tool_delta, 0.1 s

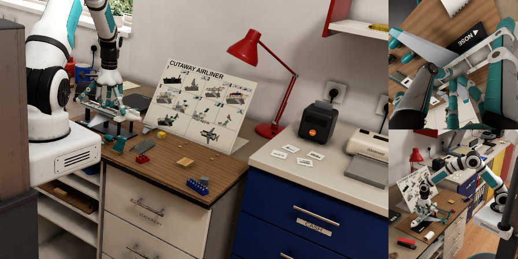R -268 551 1453, 0 100 0, 52 0 85, 15, tips 0 -15 143, 108 -35 133, 10 14 144, -9 12 144, -113 -37 129. Base. Camera 661, 5 39 92, 99 -13 0

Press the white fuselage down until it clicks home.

R500500505500500500510t500494504i505499495m502503502r497505503l500500500 B500500500
